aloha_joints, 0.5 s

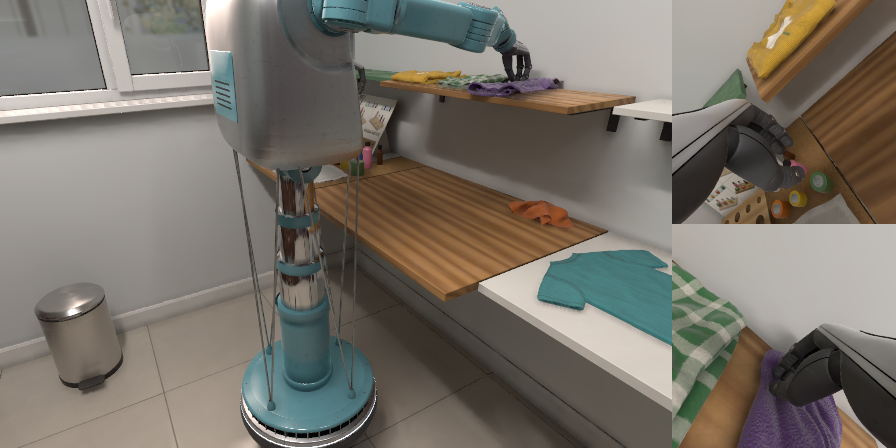R joints 81 11 -75 52 36 -54 50, 716 -105 1183, 28 0 -96, 96 0 28, 5, tips 15 37 124, 21 57 125, 4 58 125. L joints 47 83 -55 128 52 -60 52, 410 353 1133, 0 0 -100, -100 0 0, 29, tips 15 -25 124, 21 -69 125, 4 -69 125. Torso joints 482. Base. Camera -446 -1019 1328, 44 80 -41, 87 -50 -2
[0.827, 1.451, -0.960, 2.226, 0.911, -1.051, 0.907, 0.30, 0.015, -0.025, 0.124, 0.021, -0.069, 0.125, 0.004, -0.069, 0.125, 1.411, 0.197, -1.307, 0.902, 0.621, -0.940, 0.881, 0.05, 0.015, 0.037, 0.124, 0.021, 0.057, 0.125, 0.004, 0.058, 0.125, 0.482, 0.000, 0.000, 0.000]

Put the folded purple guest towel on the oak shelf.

[0.828, 1.448, -0.959, 2.223, 0.912, -1.053, 0.905, 0.30, 0.015, -0.024, 0.124, 0.021, -0.069, 0.125, 0.004, -0.069, 0.125, 1.420, 0.140, -1.298, 0.772, 0.647, -0.884, 0.822, 0.07, 0.016, 0.035, 0.124, 0.021, 0.057, 0.125, 0.004, 0.058, 0.125, 0.481, 0.000, 0.000, 0.000]
